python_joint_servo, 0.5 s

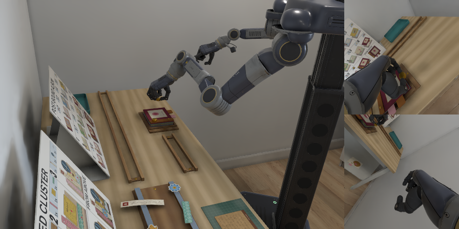R joints 105 75 -101 110 82 -33 -36, 436 -396 141, 33 -17 -93, 83 53 20, 20, tips 16 23 106, 17 72 107, 6 44 74, -10 40 66, -21 39 59. L joints -1 47 -56 72 3 -86 69, 573 -3 61, 1 -1 -100, -95 -30 -1, 8, tips 18 -31 106, 18 -62 108, 6 -45 63, -10 -43 56, -22 -42 50. Torso joints 590. Base. Camera 235 1258 639, 19 -88 -44, -97 -23 4
right.servo_j([1.840, 1.315, -1.770, 1.917, 1.423, -0.583, -0.622])
right.gripper.move(0.020)
right.move_thumb(0.016, 0.023, 0.106)
right.move_index(0.017, 0.072, 0.107)
right.move_middle(0.006, 0.044, 0.074)
right.move_ring(-0.010, 0.040, 0.066)
right.move_little(-0.021, 0.039, 0.059)
left.servo_j([-0.016, 0.825, -0.970, 1.249, 0.053, -1.508, 1.207])
left.gripper.move(0.008)
left.move_thumb(0.018, -0.031, 0.106)
left.move_index(0.018, -0.062, 0.108)
left.move_middle(0.006, -0.045, 0.063)
left.move_ring(-0.010, -0.043, 0.056)
left.move_little(-0.022, -0.042, 0.050)
torso.move(0.590)
base.move(0.000, 0.000, 0.000)

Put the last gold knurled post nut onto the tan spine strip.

right.servo_j([1.839, 1.316, -1.769, 1.918, 1.423, -0.584, -0.621])
right.gripper.move(0.019)
right.move_index(0.016, 0.072, 0.107)
right.move_little(-0.021, 0.039, 0.060)
left.servo_j([-0.023, 0.778, -0.949, 1.313, -0.039, -1.775, 1.494])
left.gripper.move(0.000)
left.move_thumb(0.018, -0.032, 0.105)
left.move_index(0.019, -0.056, 0.106)
left.move_middle(0.006, -0.045, 0.062)
